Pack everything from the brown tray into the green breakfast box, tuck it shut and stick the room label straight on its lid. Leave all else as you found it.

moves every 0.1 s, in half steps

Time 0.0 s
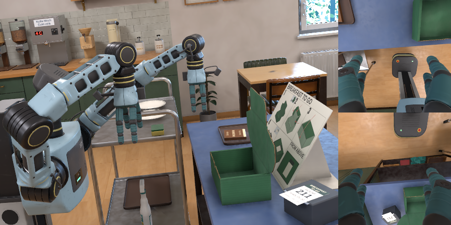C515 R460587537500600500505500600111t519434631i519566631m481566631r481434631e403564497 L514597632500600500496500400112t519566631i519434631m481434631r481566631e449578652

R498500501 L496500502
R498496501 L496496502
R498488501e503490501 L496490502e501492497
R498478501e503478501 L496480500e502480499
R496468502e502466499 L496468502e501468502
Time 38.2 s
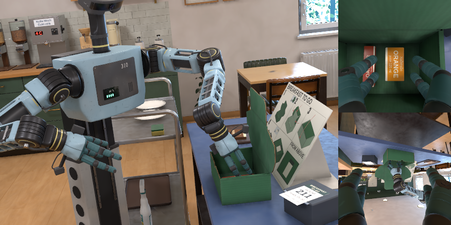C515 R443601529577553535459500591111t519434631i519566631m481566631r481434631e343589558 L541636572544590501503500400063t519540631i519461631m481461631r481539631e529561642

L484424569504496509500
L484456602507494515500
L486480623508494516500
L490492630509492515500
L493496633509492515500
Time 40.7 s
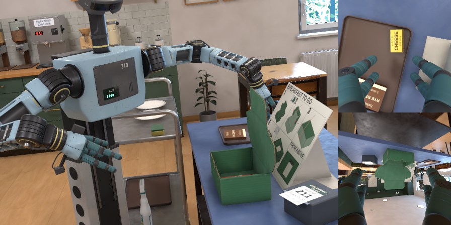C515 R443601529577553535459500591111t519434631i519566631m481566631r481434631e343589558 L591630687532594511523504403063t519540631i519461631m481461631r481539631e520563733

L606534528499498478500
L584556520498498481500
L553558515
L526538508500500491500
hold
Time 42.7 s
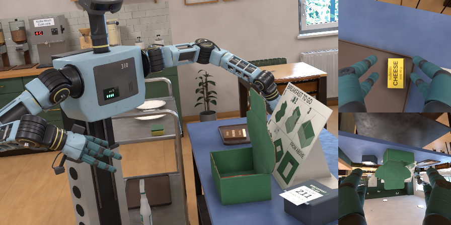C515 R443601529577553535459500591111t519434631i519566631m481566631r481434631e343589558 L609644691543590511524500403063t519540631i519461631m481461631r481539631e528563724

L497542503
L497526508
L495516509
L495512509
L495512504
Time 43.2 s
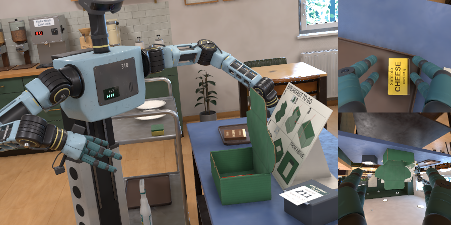C515 R443601529577553535459500591111t519434631i519566631m481566631r481434631e343589558 L609651692543590511524500403063t519540631i519461631m481461631r481539631e529564722

L498508501
hold
hold
Lt500494500i500506500m500506500r500494500
Lt500488500i500512500m500512500r500488500
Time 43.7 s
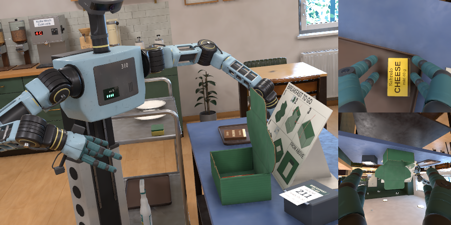C515 R443601529577553535459500591111t519434631i519566631m481566631r481434631e343589558 L609652692543590511524500403058t519537631i519463631m481462631r481538631e529564721

Lt500488500i500512500
Lt500498500i500503500m500503500r500497500
Lt500494499i500510498m500510498r500490498
L499500503t500489498i500517496m500517496r500483496
Lt500485497i500521494m500522494r500478494
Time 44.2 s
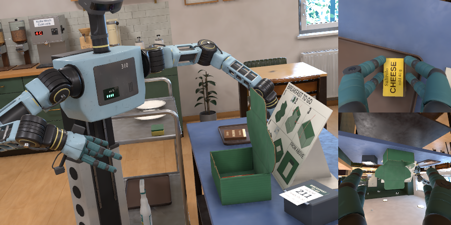C515 R443601529577553535459500591111t519434631i519566631m481566631r481434631e343589558 L609652692543590511524500403025t519522630i519480629m481472631r481528631e529564721

Lm500519495r500480495
Lt500507502i500490503m500502501r500498501
Lr500497501
hold
Lm500504500r500496500
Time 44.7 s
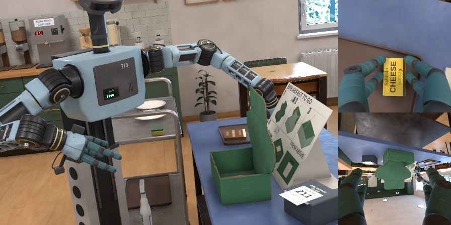C515 R443601529577553535459500591111t519434631i519566631m481566631r481434631e343589558 L609652692543590511524500403034t519526631i519476631m481471632r481529632e529564722

Lr500495499
Lm500505499
L498494501r500494499
L498462501m500506499
L496426500501500502500
L475404494500500504500m500507498r500493498
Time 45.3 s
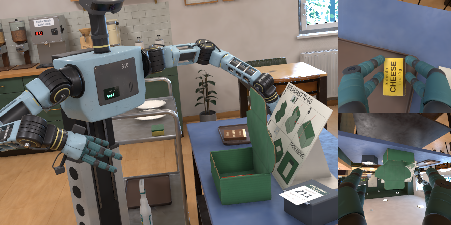C515 R443601529577553535459500591111t519434631i519566631m481566631r481434631e343589558 L608644692542590511524501403036t519526631i519474631m481471632r481529632e527563724

L448406487501500511500
L417430477501500517500m500508498r500492498
L396456466503500521500
L386474458504500522500m500509498r500492498
L383480448504500522500r500491498
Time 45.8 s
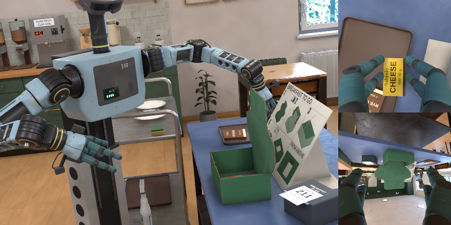C515 R443601529577553535459500591111t519434631i519566631m481566631r481434631e343589558 L588632685531594512523505403036t519526631i519474631m481471631r481528631e520563732

L384482439503502521500
L387482431503502516500m500510498
L392484424502502514500r500490498
L400486416501504513500m500511498
L405488409r500489498
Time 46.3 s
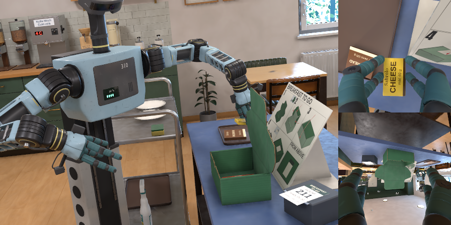C515 R443601529577553535459500591111t519434631i519566631m481566631r481434631e343589558 L564628669521597513521509403036t519526631i519474631m481472631r481528631e521562731

L411488402501504506500
Re500500500 L419490396501506502500m500512497e558482429
L425490391500506500500r500488498
L434490387498506496500
L441492382497506495500m500512497
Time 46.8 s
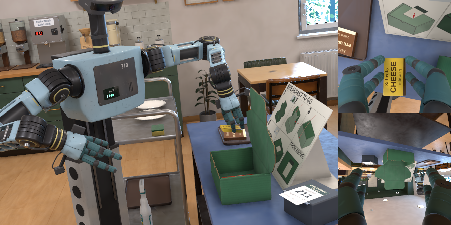C515 R443601529577553535459500591111t519434631i519566631m481566631r481434631e343589558 L547626644522597513517509402036t519526631i519474631m481472631r481528632e534558715

L450494378497508493500m500513497r500487497
L460494375496508491500
L468496374495510489500r500486497
L476498372493510485500e512488364
L486500370492510484500m500514497r500485497
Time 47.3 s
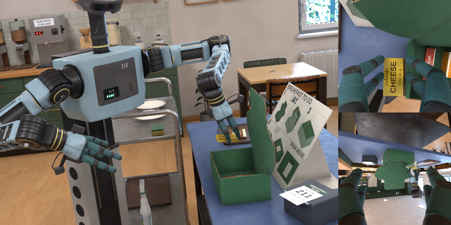C515 R443601529577553535459500591111t519434631i519566631m481566631r481434631e343589558 L540625616532594510511506401036t519526631i519474631m481472631r481528632e541556686

L495500370492512482500r500485496
L501500369492512482500
L505500378492512482500m500515497r500485496
L503500417491508486500r500484496
L501500460
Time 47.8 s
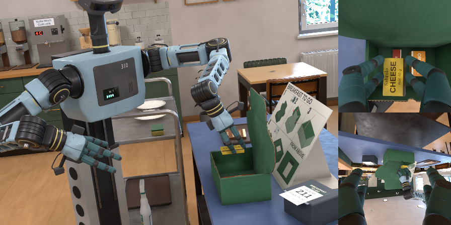C515 R442601528577553535459500591111t519434631i519566631m481566631r481434631e343589558 L541625590543590503504501400036t519526631i519474631m481472631r481528631e538556661

L500500491497502497500m500516496
hold
Lm500517496r500483496
hold
L501504502t500502500i500497500m500515496r500485496
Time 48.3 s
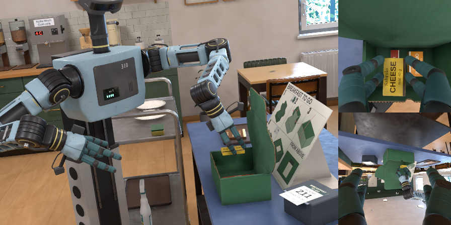C515 R443601529577553535459500591111t519434631i519566631m481566631r481434631e343589558 L541626590544590502504500400036t519526631i519474631m481472631r481528631e538556660

L505536502
L511572504t500502500
L515596504r500486496
L515600504
L511586504
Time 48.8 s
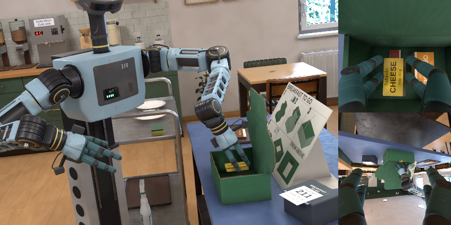C515 R443601529577553535459500591111t519434631i519566631m481566631r481434631e343589558 L544643590544590503504501400041t519528631i519471631m481472631r481528631e537563658

L506564504
L502536504r500486496
Lm500514496
hold
Lr500486496
L501500502m500514496
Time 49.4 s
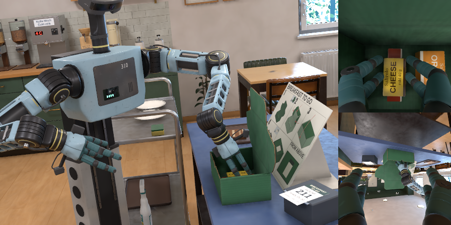C515 R442601529577553535459500591111t519434631i519566631m481566631r481434631e343589558 L544649590544590502504500400041t519528631i519471631m481472631r481528631e536568656

Lt500506500i500495500m500508497r500492497
Lt500512500i500488500m500500498r500500498
Lm500498499r500502499
Lm500496500r500504500
Lm500494500r500506500
